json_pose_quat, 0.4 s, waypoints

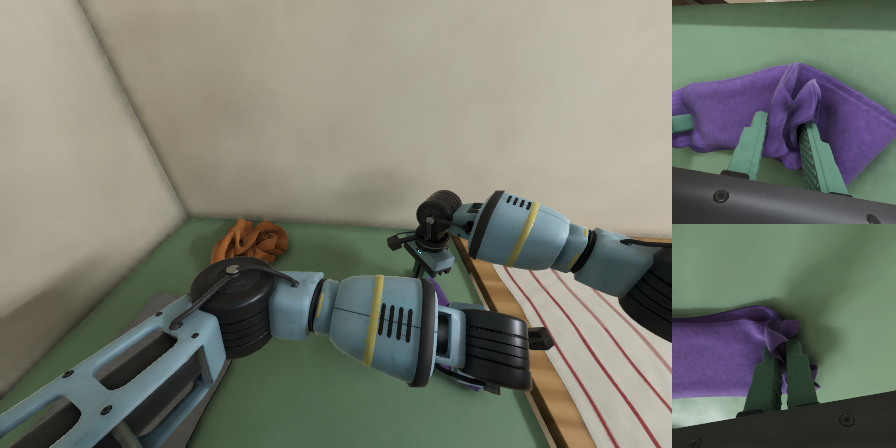R 565 -211 855, -5 -1 -100, 94 33 -5, 7. L 408 -233 873, 44 -26 -86, -86 15 -48, 30. Base. Head 0 38. Camera 200 0 1323, 79 0 -62, 0 -100 0
{"right": {"position": [0.565, -0.211, 0.855], "rotation": [0.017, -0.579, -0.815, 0.019], "gripper": 0.007}, "left": {"position": [0.408, -0.233, 0.873], "rotation": [0.093, -0.603, 0.753, -0.246], "gripper": 0.030}, "base": [0.000, 0.000, 0.000], "head": [0.002, 0.665]}

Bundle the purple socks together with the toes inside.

{"right": {"position": [0.564, -0.212, 0.851], "rotation": [0.019, -0.579, -0.815, 0.021]}, "left": {"position": [0.413, -0.231, 0.891], "rotation": [0.091, -0.607, 0.751, -0.244]}}
